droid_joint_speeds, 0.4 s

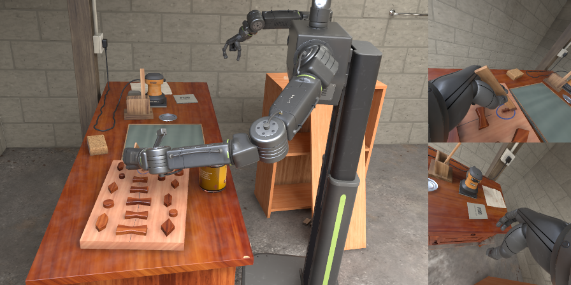R joints 82 116 -82 134 65 -62 51, 343 -469 229, 0 0 -100, 90 -44 0, 50, tips 13 8 105, 20 70 105, 6 71 106, -9 34 55, -18 33 50. L joints 39 56 -48 66 139 -45 -13, 586 308 110, 1 -88 -47, -100 -2 2, 0, tips 12 -30 104, 20 -41 105, 6 -44 105, -9 -36 47, -18 -35 43. Torso joints 865. Base. Camera 281 1426 720, 6 -90 -44, -100 -9 4

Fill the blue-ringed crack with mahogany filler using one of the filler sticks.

[0.00, 0.00, 0.00, 0.00, 0.00, 0.00, 0.00, 0.38, 0.000, 0.000, 0.000, 0.000, 0.000, 0.000, 0.000, 0.000, 0.000, 0.000, 0.000, 0.000, 0.000, 0.000, 0.000, 0.02, -0.03, 0.14, -0.40, 0.07, -0.38, -0.21, 1.00, 0.000, 0.000, 0.000, 0.000, 0.000, 0.000, 0.001, -0.004, 0.004, 0.000, 0.000, 0.000, 0.000, 0.000, 0.000, 0.000, 0.000, 0.000, 0.000]
